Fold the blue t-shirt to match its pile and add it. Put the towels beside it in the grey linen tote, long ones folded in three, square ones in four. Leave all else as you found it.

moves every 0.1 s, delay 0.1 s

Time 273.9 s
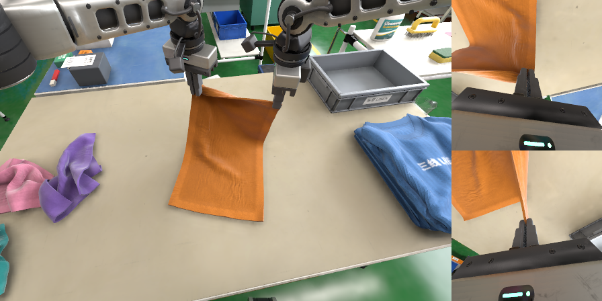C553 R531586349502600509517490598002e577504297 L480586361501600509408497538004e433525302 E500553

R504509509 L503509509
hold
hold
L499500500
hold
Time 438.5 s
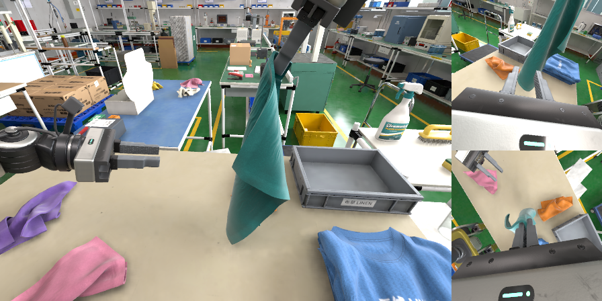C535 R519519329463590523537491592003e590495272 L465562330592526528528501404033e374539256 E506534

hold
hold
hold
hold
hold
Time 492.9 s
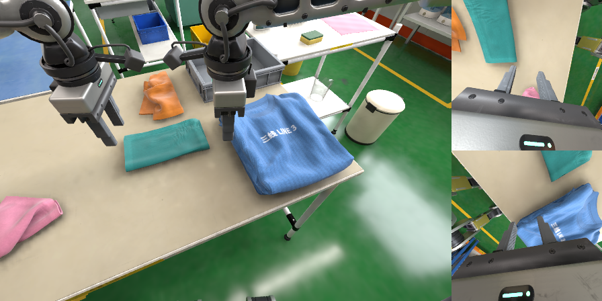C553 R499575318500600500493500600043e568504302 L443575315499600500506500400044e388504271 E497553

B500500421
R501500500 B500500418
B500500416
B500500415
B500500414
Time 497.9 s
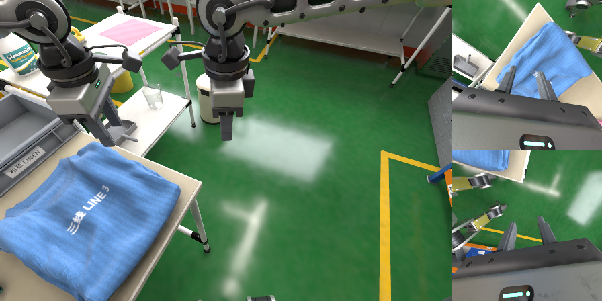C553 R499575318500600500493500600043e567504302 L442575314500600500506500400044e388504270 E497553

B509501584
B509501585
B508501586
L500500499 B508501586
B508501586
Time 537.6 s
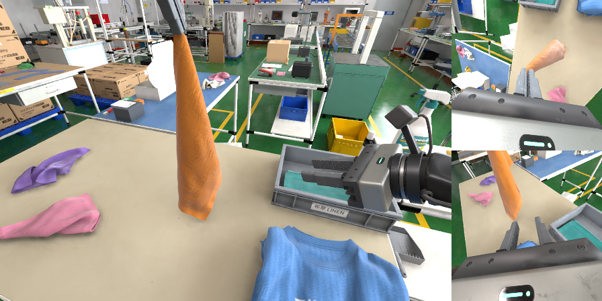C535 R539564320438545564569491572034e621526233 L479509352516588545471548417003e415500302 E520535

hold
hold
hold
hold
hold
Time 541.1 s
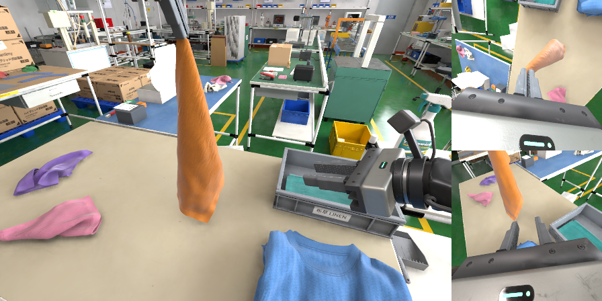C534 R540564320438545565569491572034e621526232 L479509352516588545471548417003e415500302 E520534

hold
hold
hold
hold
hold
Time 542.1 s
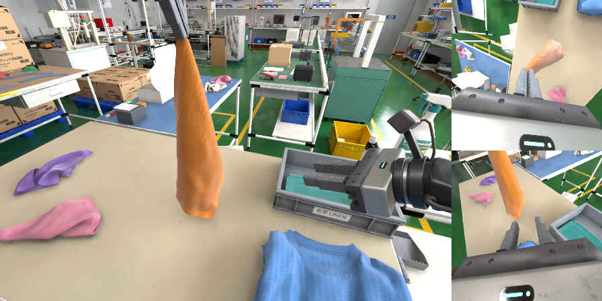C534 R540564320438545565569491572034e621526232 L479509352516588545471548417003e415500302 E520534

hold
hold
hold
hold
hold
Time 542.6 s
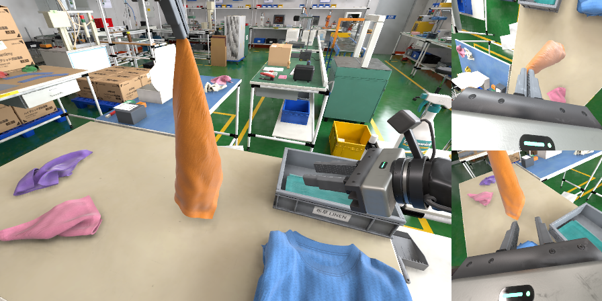C534 R540564320438545565569491572034e621526232 L479509352516588545471548417003e415500302 E520534

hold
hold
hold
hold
R498500499500499501500 L499499497501507502500e497498497
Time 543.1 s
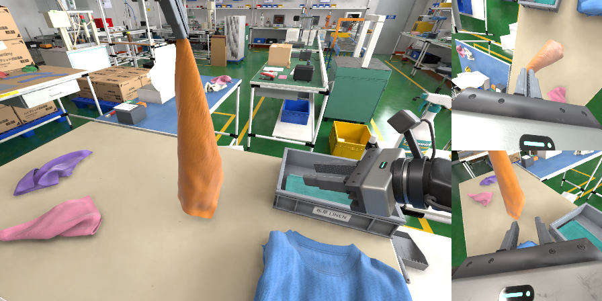C534 R540564320438545565569491572034e621526232 L479509352516588545471548417003e415500302 E520534

R495500498500498503500 L498499494501513504500
R494500497500498503500 L497498492501516505500
R495499496500498503500 L497499492500517505500
R495499496500498503500 L497499492500517505500
R495499497500498503500 L497499493500516505500
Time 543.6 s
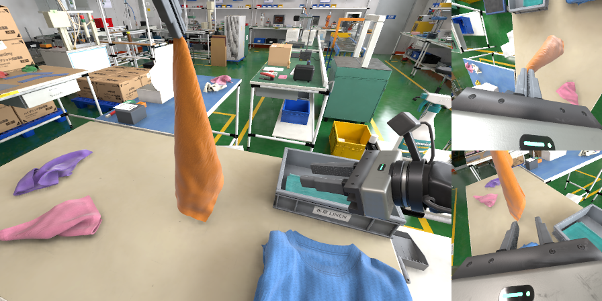C534 R537563319434542562567494574034e622528232 L478508348521589541446546429003e413501300 E520534

R494500497500497503500 L498499493500516505500
R494500497500497503500 L498499493501517505500
R495500497500497503500 L497499492501517504500
R495499496500498503500 L497499492500516504500
R495500496500498503500 L497499493500516505500
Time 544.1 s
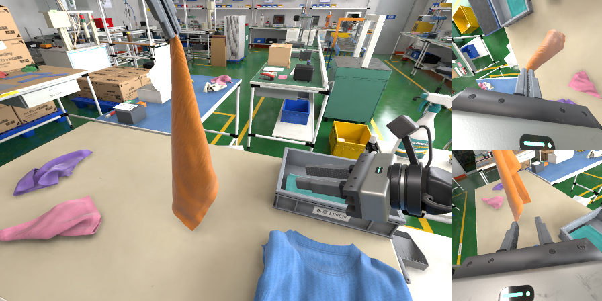C534 R534563317429538559563498577034e622531232 L476508344525590535424541450003e411502300 E520534

R494500496500497503500 L498499493501516505500
R495500497501498503500 L498500493501516505500
R495499497501499502500 L498500494501515504500
R494499497501499502500 L498500495502515504500
R494499497501499502500 L498500495502515504500
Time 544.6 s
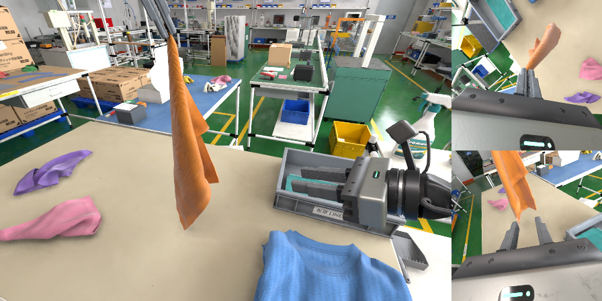C534 R531563315425534557561500579034e622534232 L475508341527592530410535475003e410503300 E520534

R495500496502499502500 L498500494502515504500e497499498
R495500496502499502500 L498499494502515503500
R495499496501499502500 L498499494502515503500
R494499497501498502500 L498500495502515504500
R494499497 L498500495502515504500
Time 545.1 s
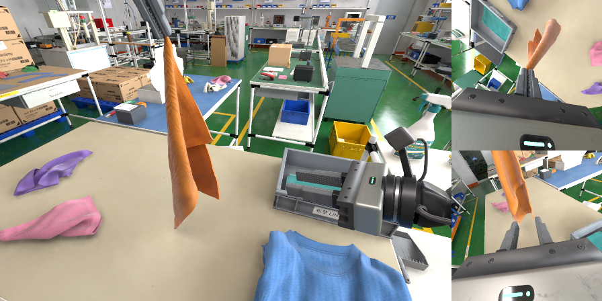C534 R528563313423530556559500581034e622537232 L474508338529592525404529502003e409504300 E520534

R495500497501499502500 L498500494502515504500
R495499497502499502500 L498500494502515504500e498497497
R495500497502499502500 L498500495502515504500e497495495
R495499497 L499499496502515503500e498496496
R494500498501500502500 L499500497502515503500
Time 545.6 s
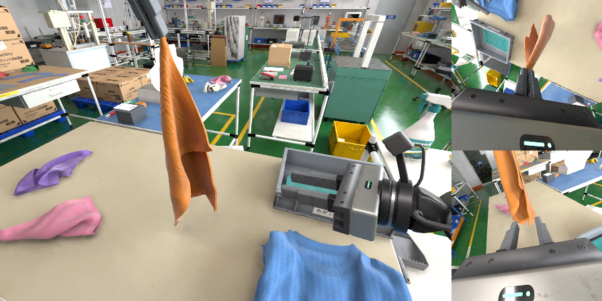C534 R526563312421526556558500582034e621538233 L473508335529593521407522529003e408502299 E520534

R494500498 L499500497503515503500
R495501498501500501500 L499500497503515503500
R496499499501500501500 L499500497503515503500
R496500499501500502500 L499500497503515502500
R496500499 L499500497503515502500
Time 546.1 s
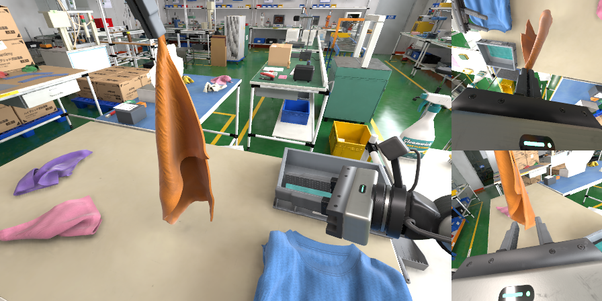C534 R523562311420523556558500582034e621536234 L473508334529594518418515555003e408503299 E520534

R495501498501500501500 L499500497503515503500
R495499498501500502500 L499500497503515503500
R495500498501500502500 L499500498503515503500
R495501499501500501500 L499500498503515503500
R496500499501500501500 L499500497502514503500
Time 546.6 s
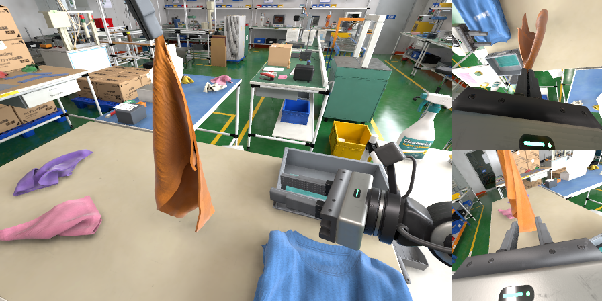C534 R520563310420520556558500582034e619531237 L472508333529595515436508576003e409504300 E520534

R497500499 L499500498501509502500
hold
hold
hold
hold
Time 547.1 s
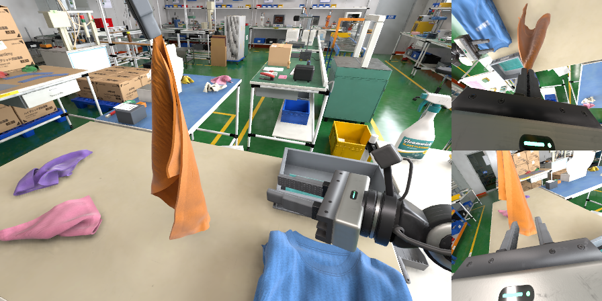C534 R520563310420519557558500582034e619530238 L472508332528595513442506581003e409504300 E520534

hold
hold
hold
hold
hold
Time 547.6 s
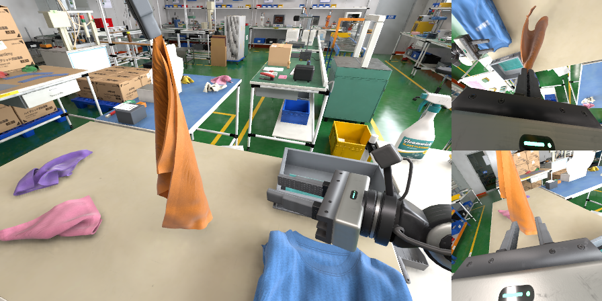C534 R520563310420519557558500582034e619530238 L472508332528595513442506581003e409504300 E520534

hold
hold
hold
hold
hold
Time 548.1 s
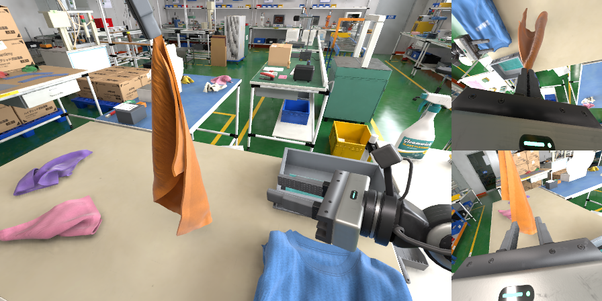C534 R520563310420519557558500582034e619530238 L472508332528595513442506581003e409504300 E520534

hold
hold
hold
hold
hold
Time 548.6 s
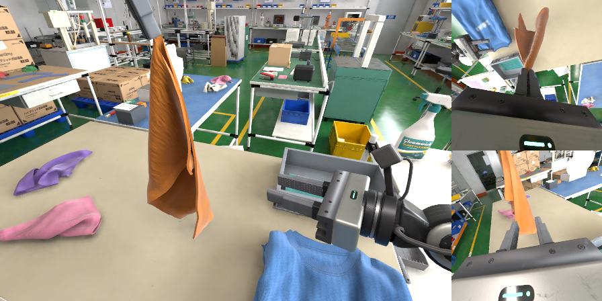C534 R520563310420519557558500582034e619530238 L472508332528595513442506581003e409504300 E520534

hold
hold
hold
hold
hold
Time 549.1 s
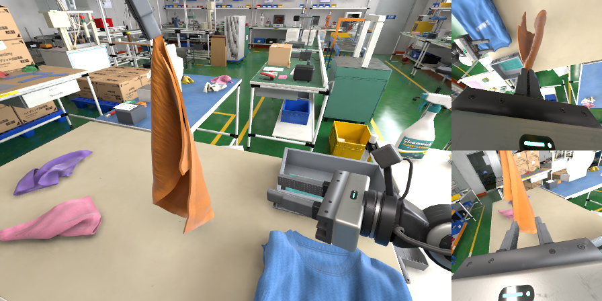C534 R520563310420519557558500582034e619530238 L472508332528595513442506581003e409504300 E520534

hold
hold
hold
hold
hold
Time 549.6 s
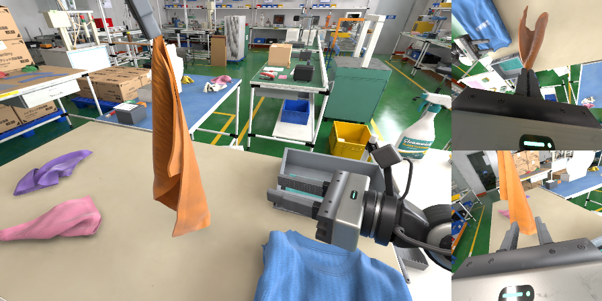C534 R520563310420519557558500582034e619530238 L472508332528595513442506581003e409504300 E520534

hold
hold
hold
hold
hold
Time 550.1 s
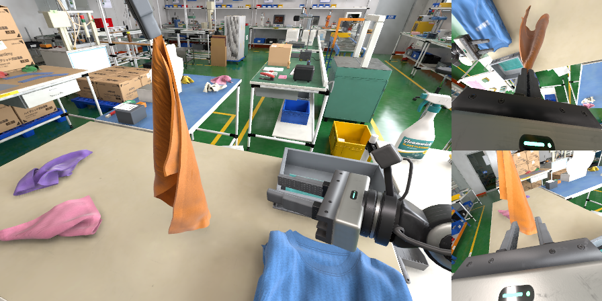C534 R520563310420519557558500582034e619530238 L472508332528595513442506581003e409504300 E520534

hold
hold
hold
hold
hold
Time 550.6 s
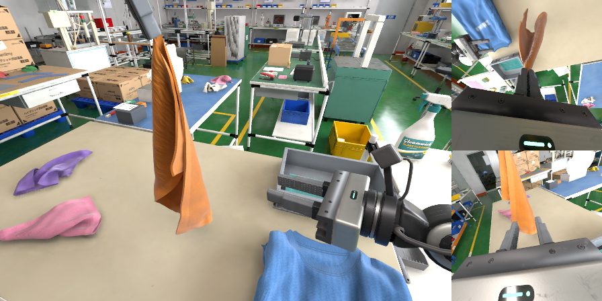C534 R520563310420519557558500582034e619530238 L472508332528595513442506581003e409504300 E520534

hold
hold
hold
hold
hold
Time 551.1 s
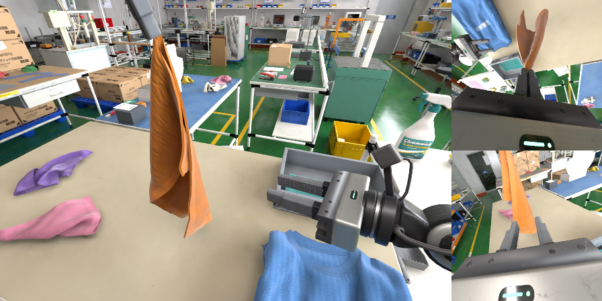C534 R520563310420519557558500582034e619530238 L472508332528595513442506581003e409504300 E520534

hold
L501500500500499499500
R498499500 L502500501499494498500
R497499501500502500500 L503500502498488498500
R496500501500503500500 L503500502497485498500e499496497
R496501501500504500497 L503500502497485497500
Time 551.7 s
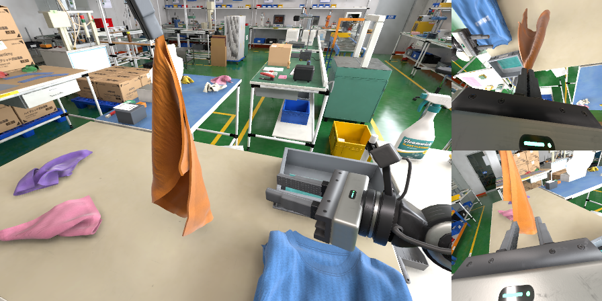C534 R519562310421519558559500581034e617524241 L473508333529595515433509573003e409503300 E520534

R496501501500503500500 L503500502497485497500
R497500501500503500500 L503501502497485497500
R497500501500503500500 L504501502497485498500
R496500501500503500500 L504500502497485498500
R496500501500503500500 L504500502497485497500
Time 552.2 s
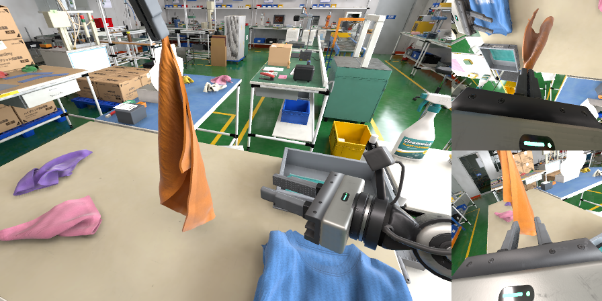C534 R517562311424519562563500577031e613518245 L475508334529594517416516552003e409503300 E520534

R496500501500503500500 L503501502497484497500
R496500501500503500500 L503501502497484497500
R496500501500503500497 L504500502498485497500
R496500501500503500497 L504500503498485497500
R496500501500503500500 L503500502497485497500
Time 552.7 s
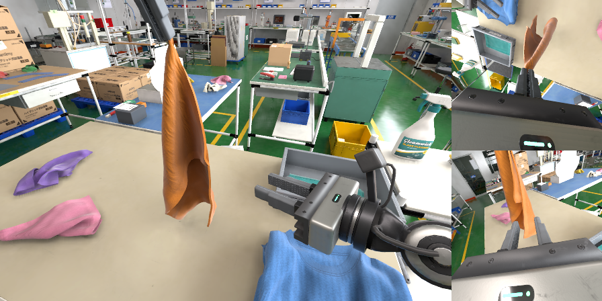C534 R515562311428518567568500574028e610514249 L477508335529594521406523525003e410502300 E520534

R497500501500503500500 L503500502497485497500
R496500501500503500500 L504500502497485498500e502495498
R496500501500503500500 L504501502497485498500e502494498
R496500500500503500500 L503501502497486497500
Re498500503 L502500501498491498500
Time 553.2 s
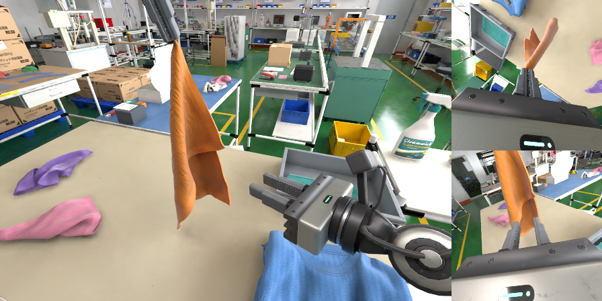C534 R513562312431518570572500570028e606511253 L478509336527594523404528497003e411500299 E520534

hold
hold
hold
hold
hold
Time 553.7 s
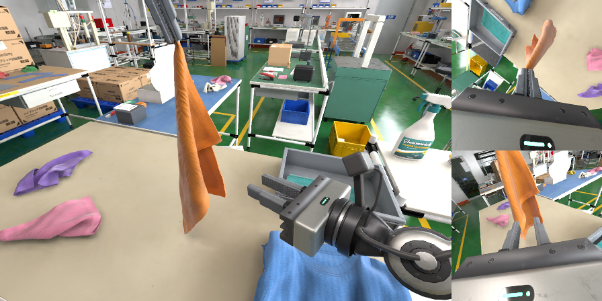C534 R512563312432518571572500569028e606512253 L479509336526594524405529492003e411500299 E520534

hold
hold
hold
hold
hold
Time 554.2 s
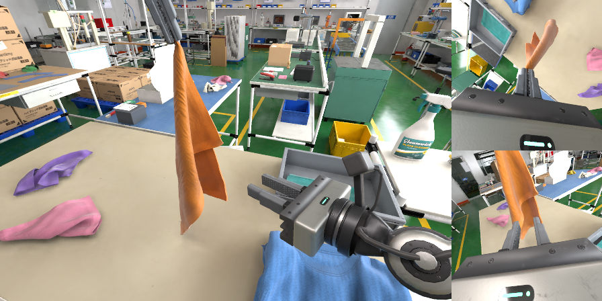C534 R513563312432518571572500569028e606512253 L479509336526594523405529492003e411500299 E520534

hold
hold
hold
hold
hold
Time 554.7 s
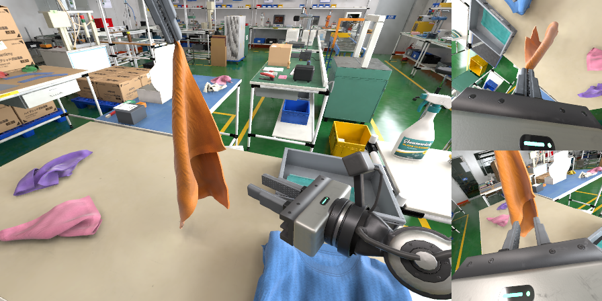C534 R513563312432518571572500569028e606512253 L479509336526594523405529492003e411500299 E520534

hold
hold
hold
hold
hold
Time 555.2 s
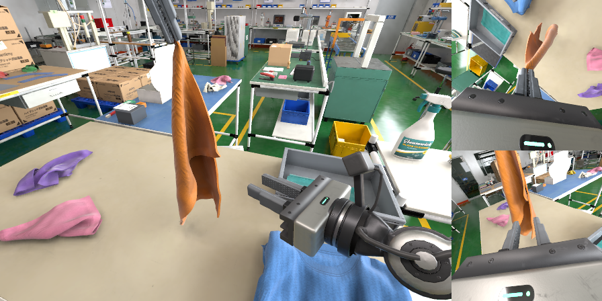C534 R513563312432518571572500569028e606512253 L479509336526594523405529492003e411500299 E520534

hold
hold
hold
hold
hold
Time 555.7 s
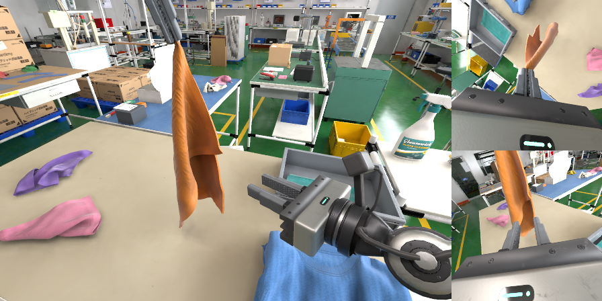C534 R512563312432518571572500569028e606512253 L479509336526594523405529492003e411500299 E520534

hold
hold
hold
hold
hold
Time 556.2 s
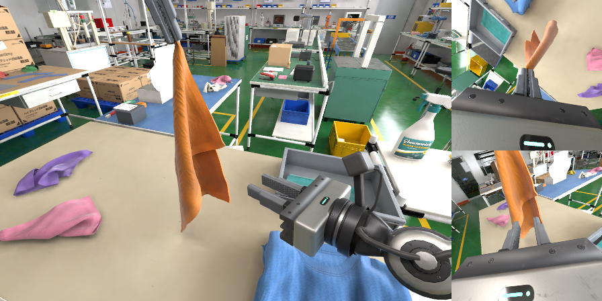C534 R512563312432518571572500569028e606512253 L479509336526594523405529492003e411500299 E520534

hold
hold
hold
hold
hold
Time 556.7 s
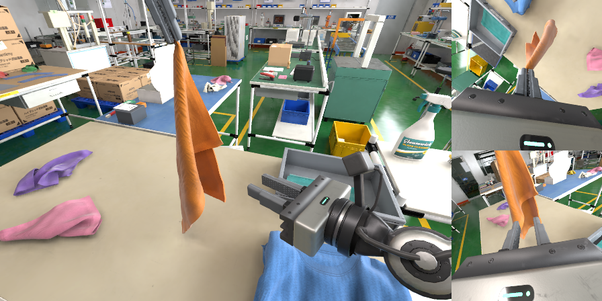C534 R512563312432518571572500569028e606512253 L479509336526594523405529492003e411500299 E520534

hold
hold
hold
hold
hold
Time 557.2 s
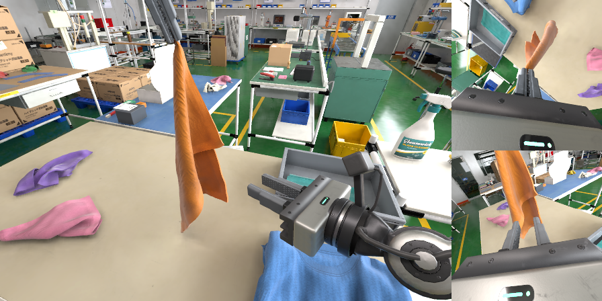C534 R512563312432518571572500569028e606512253 L479509336526594523405529492003e411500299 E520534

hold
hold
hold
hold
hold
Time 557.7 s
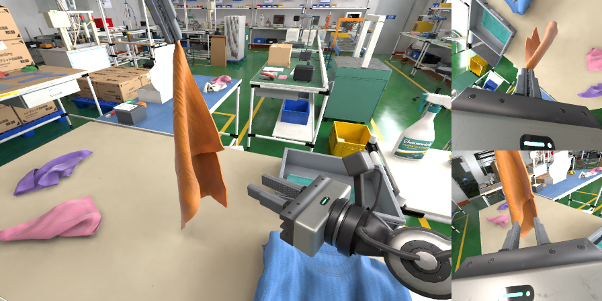C534 R512563312432518571572500569028e606512253 L479509336526594523405529492003e411500299 E520534

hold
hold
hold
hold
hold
